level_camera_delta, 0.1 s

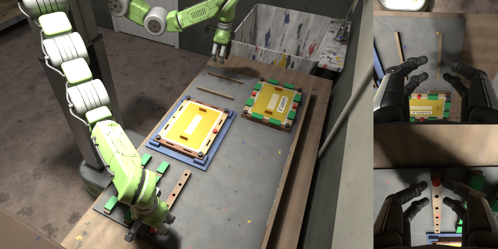R -88 757 333, 6 99 12, -89 0 45, 28, tips 18 -22 146, 18 22 146, -18 22 146, -18 -21 146. L 160 683 1076, 0 100 0, 45 -1 89, 30, tips 18 23 146, 18 -23 146, -18 -23 147, -18 23 147. Base. Camera 813, 0 72 69, 100 0 0

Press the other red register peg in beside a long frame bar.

R501500501500500500501t501500500i500500500m500500500r500500500 L500500500500500500501t500501500i500499500m500500500r500500500 B500500500
